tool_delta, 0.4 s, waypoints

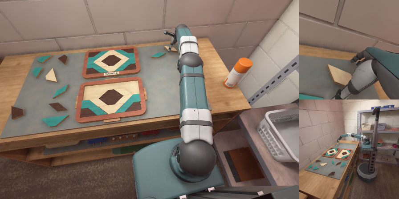R 166 660 901, -25 96 10, 40 1 92, 71, tips 15 -12 123, 15 105 123, 6 44 74. Base. Head -13 57. Camera 712, 0 84 54, 100 0 0

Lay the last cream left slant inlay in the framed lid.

R496503519499505506477t500516501i500482502m500500500 B500500500
